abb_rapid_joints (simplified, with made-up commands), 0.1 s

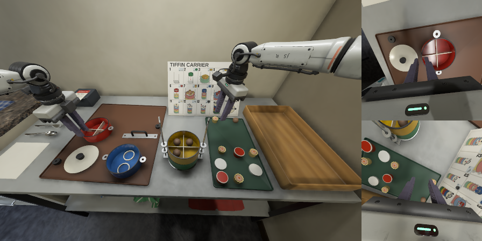R joints 108 27 -117 70 -65 76 112, 572 -186 126, 1 6 -100, 97 24 2, 46. L joints 104 63 -111 82 -82 83 -76, 495 435 93, 0 0 -100, 100 -7 0, 22. Torso joints 382. Base. Head 0 45. Camera 151 0 504, 71 0 -71, 0 -100 0
T_ROB_R: MoveAbsJ [108.1,27.0,-117.3,70.2,-65.4,76.1,112.5], v10, fine, tool0;
T_ROB_R: g_MoveTo 46.3;
T_ROB_L: MoveAbsJ [103.9,62.7,-111.0,82.1,-82.3,82.5,-76.1], v10, fine, tool0;
T_ROB_L: g_MoveTo 22.0;
Set_torso [382.1];
Set_base [0.0,0.0,0.0];
Set_head [-0.1,45.0];

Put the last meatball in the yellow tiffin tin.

T_ROB_R: MoveAbsJ [104.2,29.3,-117.2,62.2,-64.4,75.7,108.7], v400, fine, tool0;
